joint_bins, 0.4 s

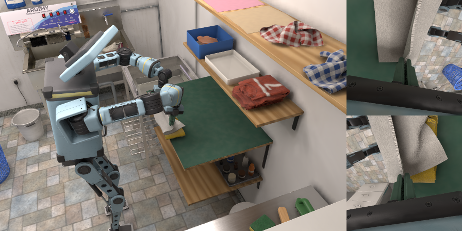R joints 106 9 -121 70 -64 80 -38, 477 -91 964, -25 -13 -96, 97 -1 -25, 3. L joints 92 28 -99 77 98 -87 -43, 475 176 938, -26 0 -97, -97 1 26, 3. Torso joints 512. Base. Camera 152 -1346 2092, 20 74 -64, 95 -30 -5

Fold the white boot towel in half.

121 123 129 110 131 135 117 7 124 121 129 110 131 125 117 0 128 128 128 128
